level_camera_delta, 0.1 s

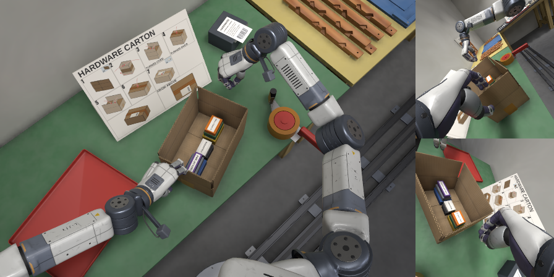R 69 1010 594, 4 100 0, -99 4 -11, 0, tips 15 42 123, 22 51 126, 4 50 125, -13 51 122, -28 53 110. L -97 1013 285, 20 94 28, -55 34 -76, 48, tips 15 -15 125, 24 -78 126, 6 -78 126, -10 -40 66, -21 -39 60. Base. Camera 2030, 0 93 38, 100 0 0

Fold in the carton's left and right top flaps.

R499513498t501503499i500497499m500500500r500501500l500500500 L501513503500500500495t500496500i500505500m500504500r500500500l500500500 B500500500
